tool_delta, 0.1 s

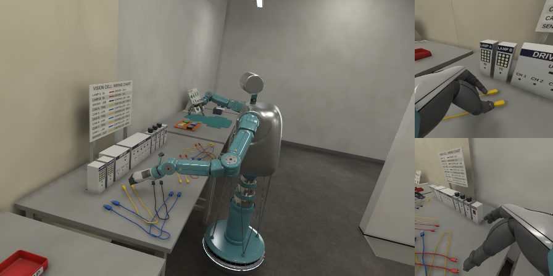R -24 462 2019, 9 74 -66, -99 0 -13, 96, tips 15 -12 123, 21 106 124, 4 106 125. L -270 640 1098, -40 74 53, 80 0 60, 12, tips 15 -28 125, 15 -65 125, 6 -43 74. Base. Camera 694, 5 31 95, 99 -14 0

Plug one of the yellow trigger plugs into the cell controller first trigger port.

R500500500t500500500i500500500m500500500 L505501510499500501501t500500500i499499500m500500500
